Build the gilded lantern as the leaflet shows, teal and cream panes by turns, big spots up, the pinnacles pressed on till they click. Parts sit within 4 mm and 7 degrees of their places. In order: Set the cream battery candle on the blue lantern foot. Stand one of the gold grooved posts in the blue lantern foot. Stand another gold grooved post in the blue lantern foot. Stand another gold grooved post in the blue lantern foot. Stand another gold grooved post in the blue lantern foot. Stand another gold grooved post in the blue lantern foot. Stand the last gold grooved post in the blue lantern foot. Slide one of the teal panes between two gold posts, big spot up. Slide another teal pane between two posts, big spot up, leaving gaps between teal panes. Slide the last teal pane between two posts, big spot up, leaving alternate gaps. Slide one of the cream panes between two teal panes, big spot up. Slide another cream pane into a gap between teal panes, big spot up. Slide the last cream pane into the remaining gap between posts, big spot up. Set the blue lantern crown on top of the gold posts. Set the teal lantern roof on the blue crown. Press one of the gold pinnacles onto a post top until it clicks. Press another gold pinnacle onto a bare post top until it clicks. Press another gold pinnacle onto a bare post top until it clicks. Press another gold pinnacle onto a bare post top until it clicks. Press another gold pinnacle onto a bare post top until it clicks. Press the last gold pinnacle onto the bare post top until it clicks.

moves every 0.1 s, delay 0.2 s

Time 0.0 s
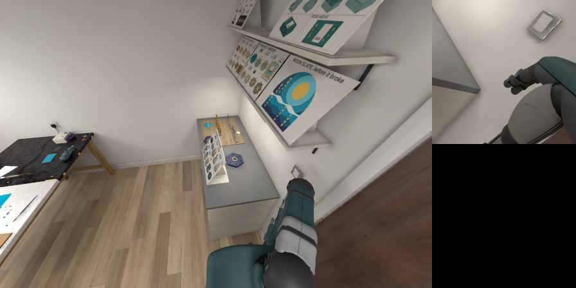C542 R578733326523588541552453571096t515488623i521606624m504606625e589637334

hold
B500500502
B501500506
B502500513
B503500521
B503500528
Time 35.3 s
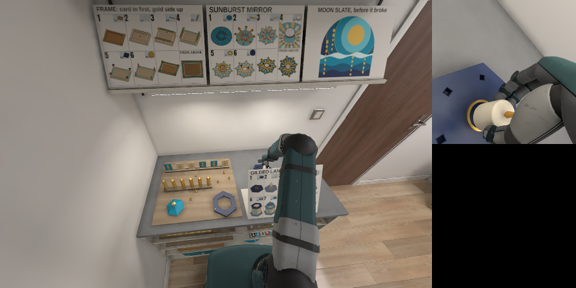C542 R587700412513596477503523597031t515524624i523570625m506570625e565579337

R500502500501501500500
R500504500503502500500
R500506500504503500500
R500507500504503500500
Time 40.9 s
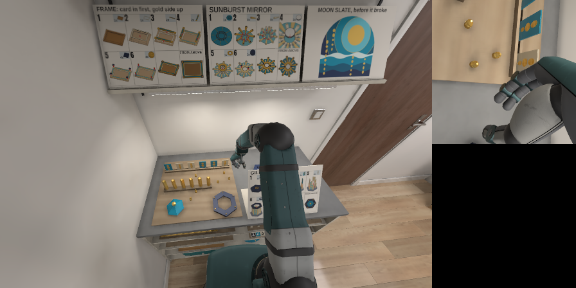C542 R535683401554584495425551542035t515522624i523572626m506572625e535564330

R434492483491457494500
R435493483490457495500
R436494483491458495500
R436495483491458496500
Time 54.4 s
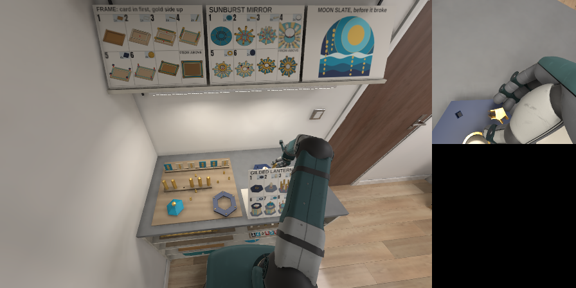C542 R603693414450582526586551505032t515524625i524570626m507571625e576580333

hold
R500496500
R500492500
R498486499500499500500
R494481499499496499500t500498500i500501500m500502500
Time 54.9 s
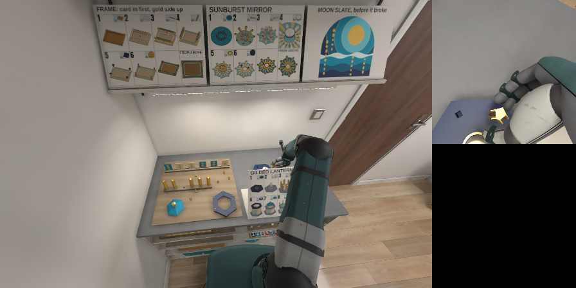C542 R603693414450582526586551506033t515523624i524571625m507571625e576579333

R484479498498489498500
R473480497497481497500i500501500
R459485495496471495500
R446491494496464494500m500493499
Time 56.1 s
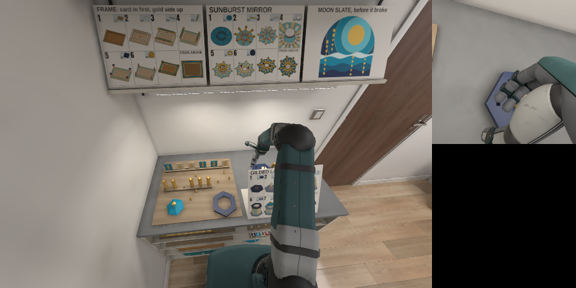C542 R554681405479590462531543585036t515521625i524572625m507571625e550565331

R441498490498457494500
R441498489498457494500
R440499489498457495500
R441499488499457495500
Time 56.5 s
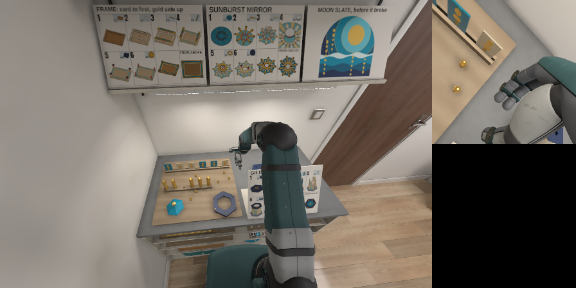C542 R531680401514589457479545587036t515521625i524572625m507572626e537564330

R443498487499457495500
R444498486499457495500
R443498486499457495500
R444499486500458495500
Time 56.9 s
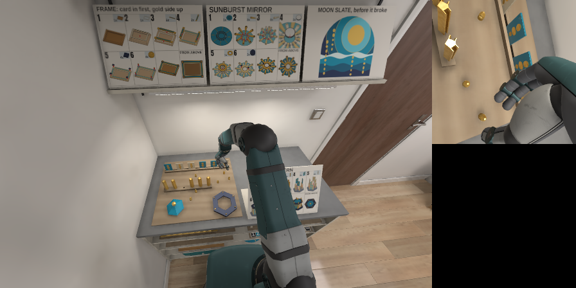C542 R509679396544586475435550557036t515521625i524572625m507572626e524565328

R445499486500457496500
R446499485500458496500
R445498486500458496500
R446498486500457496500
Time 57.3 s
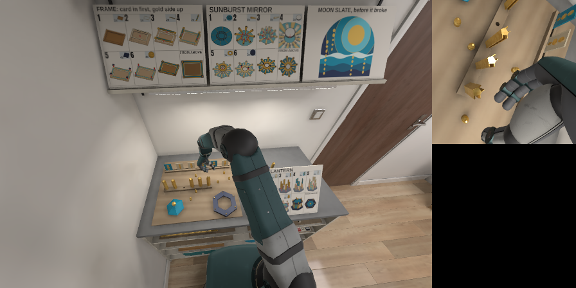C542 R486678392556583507417555509036t515521625i524572625m507572626e511567325

R446499486500457496500
R446499486500457496500
R446501485500457497500
R446502486500458497500
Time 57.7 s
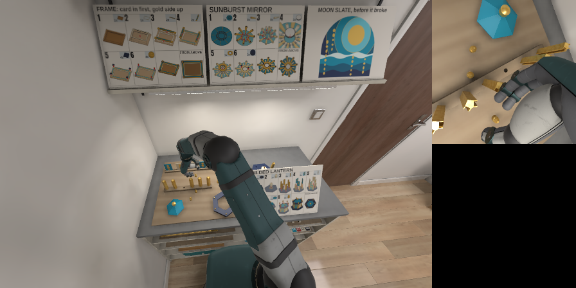C542 R462677387546580540431560459036t515521625i524572625m507572626e499572321

R445503487500457497500
R446503488500458497500
R451502489500462498500
R458502491500468498500
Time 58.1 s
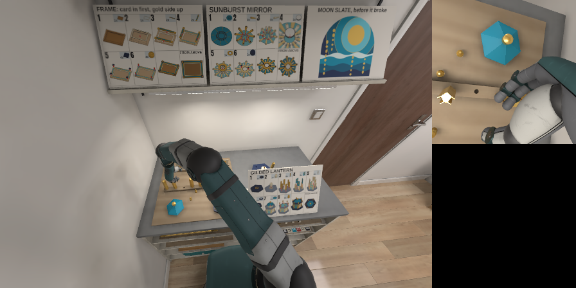C542 R438678383517578560471562427036t515521625i524572625m507572626e488580317

R470501494500477499500
R481501497500486500500
R492500499500493500500
R498500499
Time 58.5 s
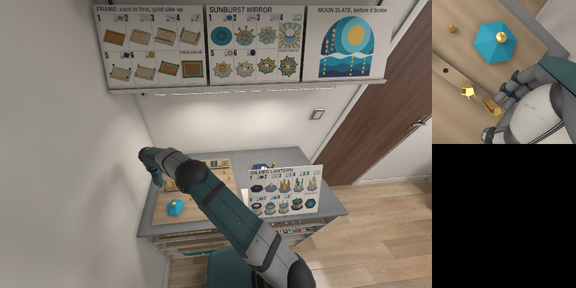C542 R422679379494578562504562422036t515521625i524572625m507572626e483588316

hold
hold
hold
hold
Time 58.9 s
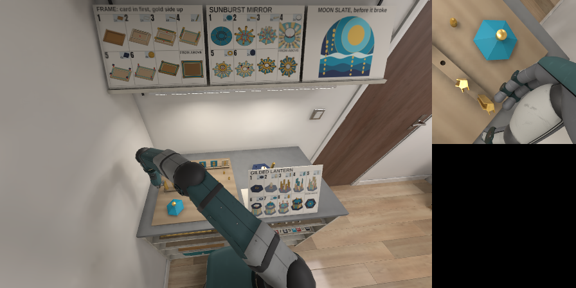C542 R420679379492578562507562422036t515521625i524572625m507572626e482588316

hold
R501500501
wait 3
R500504500
R500510500
R500518500
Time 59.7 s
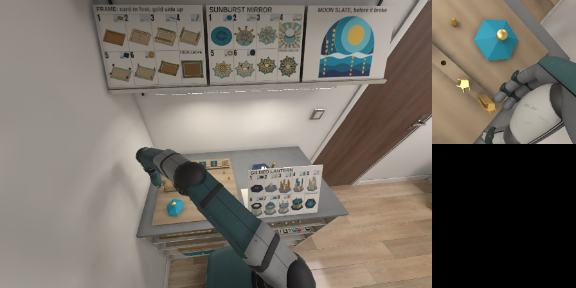C542 R420680379492578562507562422036t515521625i524572625m507572626e482589316

R500524500
R501526500
R501524500t500506500i500495500m500494500
R500517500
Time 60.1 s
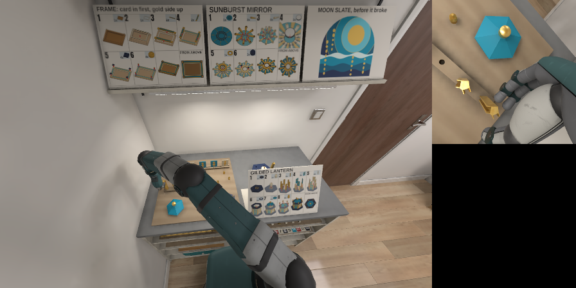C542 R420688379492578561507562422036t515521625i524572625m507572626e481594317

R500510500i500495500m500494500
Ri500499500m500499500
R501501500t500507498i500497499m500496498
Rt500502500i500499500m500498500
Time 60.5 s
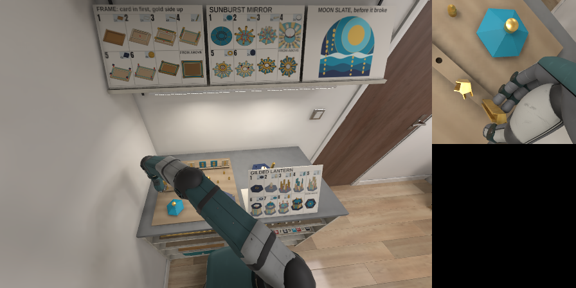C542 R420694379492578561507562422025t515527625i524567625m507566626e480597318

Rt500507498i500496499m499496498
R500500500500499500500t500501501i500497501m500498501
Ri500501500m500499500
Rt500505499i500499500m500497500
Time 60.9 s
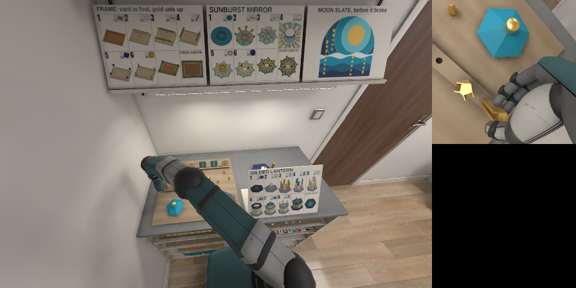C542 R420694380492578562507562422018t515531624i524564625m506563625e480597317

R500500500t501512496i499496498m500495498
Rt501514495i499494498m500494497
Rt501514496i499493499m500491497
Rt500513496i499493498m499490496
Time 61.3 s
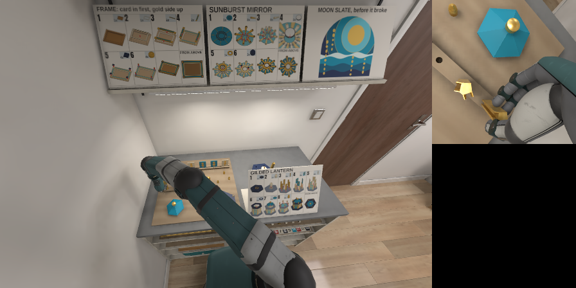C542 R420694379491578561508562422015t516534623i523563625m506563625e480597317

Rm499489496
Ri499493498
R500499502
R500497501
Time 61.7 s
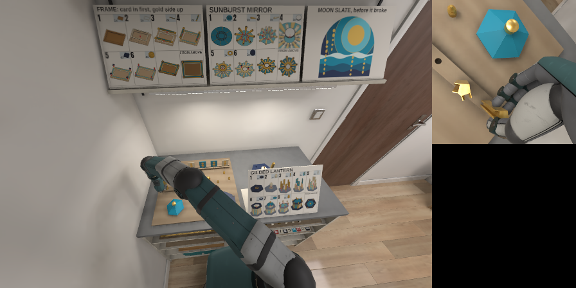C542 R420694379492579561508562422013t516535623i524563625m506562625e480597318

R501494499
R501492497
R501492496t499510497m500492497
R501493494
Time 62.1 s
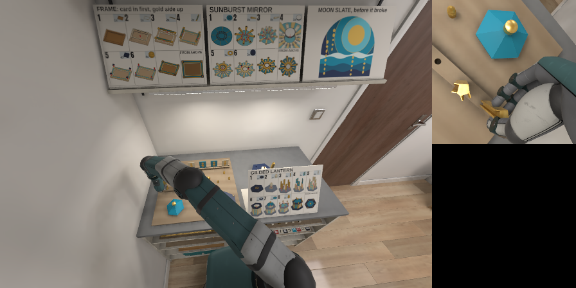C542 R421693378492579561508562422012t516536623i524563625m505562625e480595317

R502496492
R503498489i499493498
R503501486t500504499i499496499m501496499
R502502485
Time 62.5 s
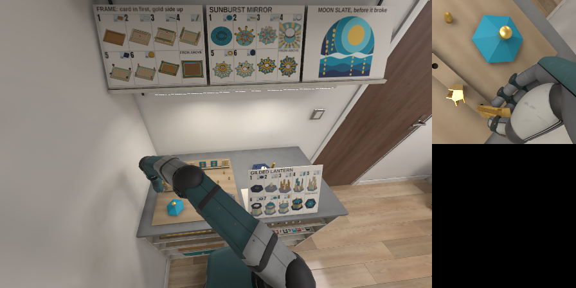C542 R421690375491578561508562422005t515539622i523560624m505558624e481590315

R502502486i499496499
R502499489t500506498m500496499
R502494492
R501487494
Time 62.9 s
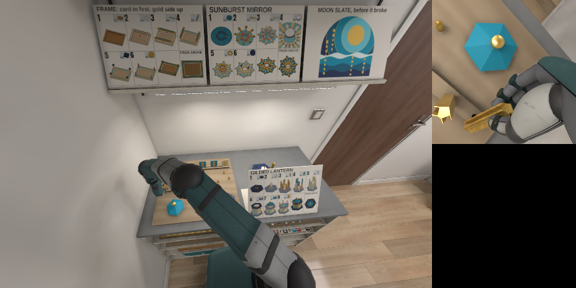C542 R422691369491578561508562422006t516538623i523559624m506557624e481586312

R501481497
R503481499
R507482501
R514476503499501499500
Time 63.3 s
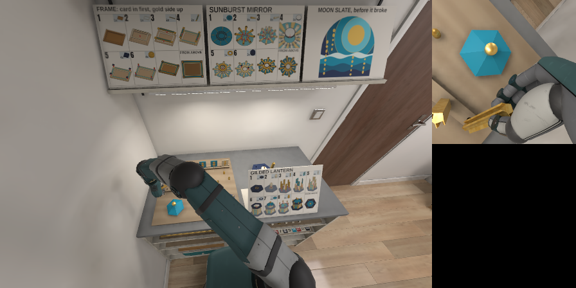C542 R422685367491578561508562422005t515538623i523559624m506557624e482581311

R521466505498502498500
R532461507498502497500
R541463509497502496500t500508498i500495499m500495498
R550471511496503496500t500510497i499494498
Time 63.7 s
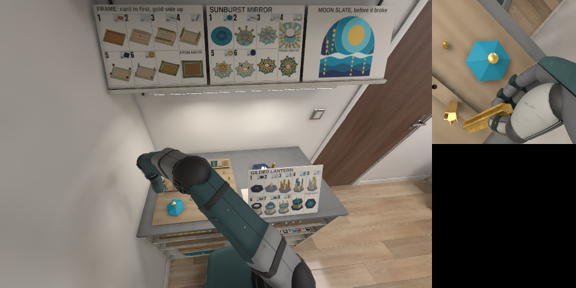C542 R429674369493579560507561421005t515538623i523559624m506557624e489571310

R555481513495504495500t500511496m499494497
R559489514494505495500i499494498
R562493514494506495500t500513496i499493498m499493497
R563495514494507496500
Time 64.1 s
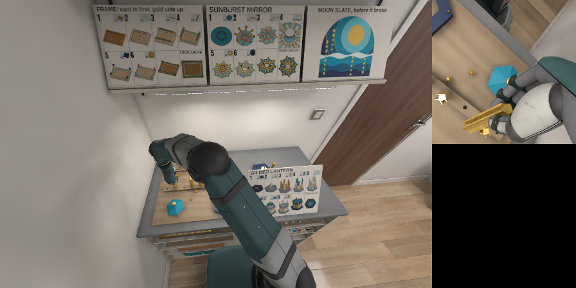C542 R451663373501583556507556417005t515538623i523558624m506557624e500561311

R563496513494507496500m500493497
R563498514493508496500
R562499514493508497500
R562501514493508497500
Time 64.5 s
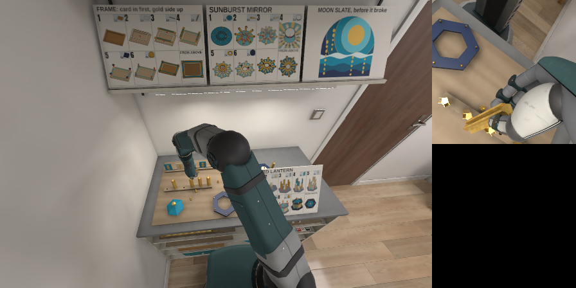C542 R478661379510587548502548412004t515539623i524558625m506557624e512557315

R562501513492509498500
R562502514492509498500
R561502514493509499500
R561502514493510500500
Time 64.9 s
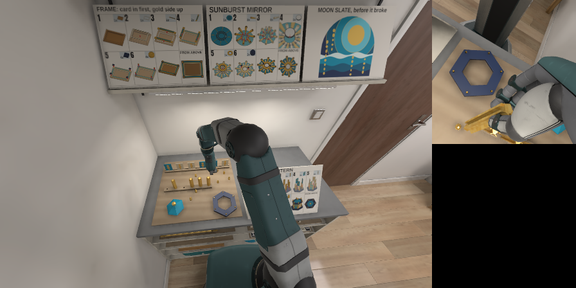C542 R505661384518591537493538408004t515539623i524558625m506557624e523558322

R561502514493510500500
R559506514493510500500
R558511514493509501500
R556518514493508502500
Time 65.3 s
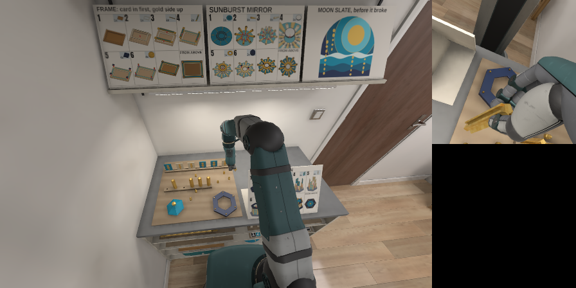C542 R532662390522595524480528406004t515539623i524558625m506557624e536563329

R553525513494508502500
R551532512494508502500t501512495i498492497
R549535512495507502500
R544533511496506502500
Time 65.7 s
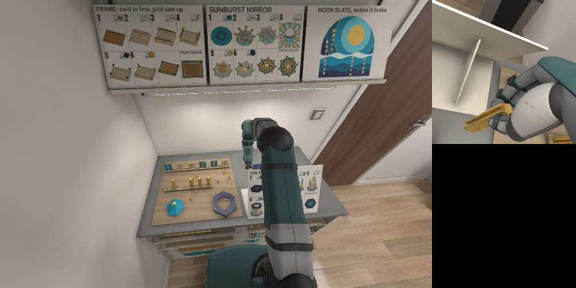C542 R560673395521597510466517407004t515539623i524558625m506557624e549577339

R537528509497505502500
R525519507498503501500
R514511504499502501500
R505505502t500507498i499495498m500496498
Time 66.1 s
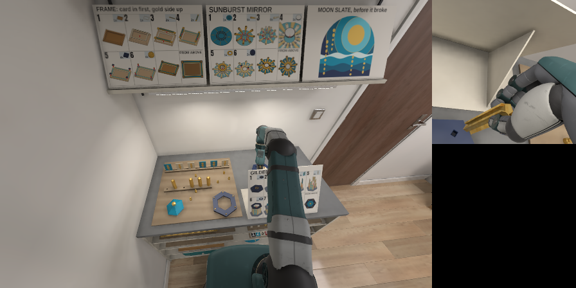C542 R575684398518598503459511409004t515538623i523558625m506557624e559595344

hold
hold
hold
hold
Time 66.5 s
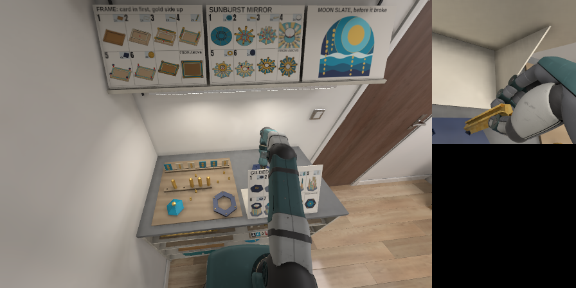C542 R578686399518598503458510410005t515538623i523558624m506557624e560597345

R500500500
R499501499501499500500
R497504496504498500500
R495506494507497500500
R495505493508497500500t501510497m500496499
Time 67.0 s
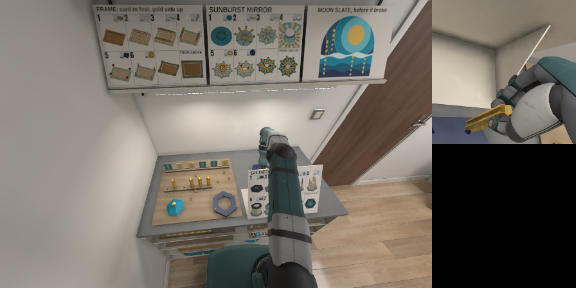C542 R577687399518598505459512409005t515537624i523558624m506557624e560594344

R496504494506498500500t501511496i499494498m500495498
R499504497503499500500t501509497m500496499
R500505500t501508497i500495498
R501507500
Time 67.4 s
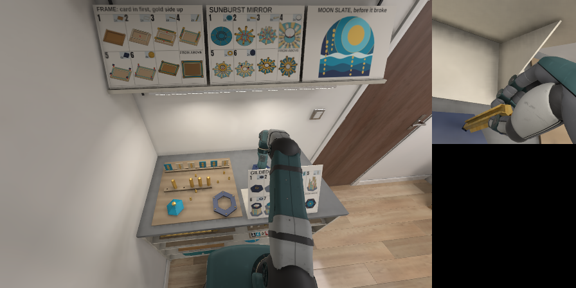C542 R575689397518597514463520410005t515538623i523558624m506557625e559587342

R500507500i499495498
R501506500
hold
R500502500t501509497m500495498
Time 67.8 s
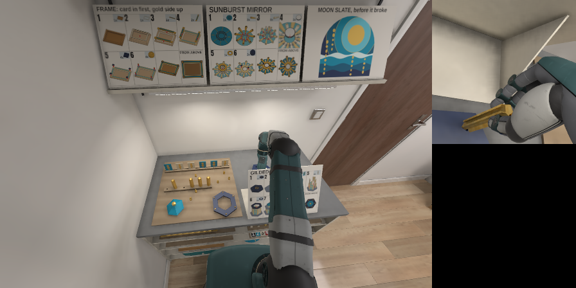C542 R575691397518597514463520409005t515538623i524558624m506557625e559588343

Rt501511496i499494498
Rt501513496i499493498m500494497
R501502500
R501500500
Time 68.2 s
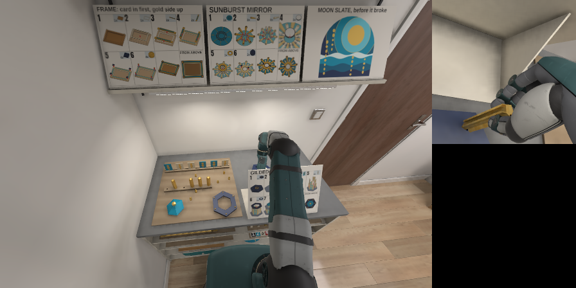C542 R575691397518597514463520409004t515538623i523557624m506556625e559589343

R501496500t501513495
R500493500
R500491500t501508497i499495498m500496498
R499492500
